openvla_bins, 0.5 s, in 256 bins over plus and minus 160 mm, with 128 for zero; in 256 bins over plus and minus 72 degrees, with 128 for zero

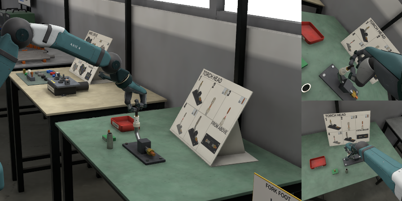R -56 47 1910, 0 96 27, 83 -14 53, 0, tips 13 41 104, 25 58 109, 6 44 69. Camera 693, 1 -97 -26

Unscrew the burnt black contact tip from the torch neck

128 128 128 128 128 128 1 124 119 131 132 137 131 128 128 128
